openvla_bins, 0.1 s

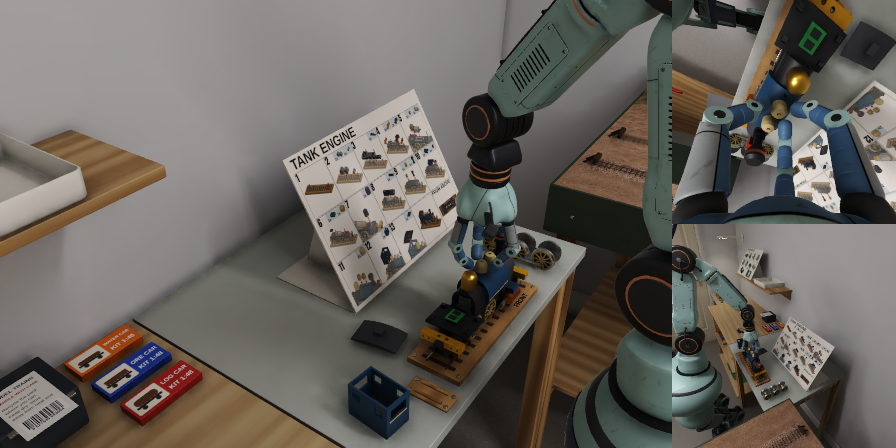R 231 56 1051, 2 83 56, -79 -33 51, 24, tips 0 -26 148, 13 10 147, -14 10 147. Base. Camera 744, -3 -85 -52

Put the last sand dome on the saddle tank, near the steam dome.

129 124 125 126 128 128 96 128 131 128 128 128 128 129 127 128 128 128 128
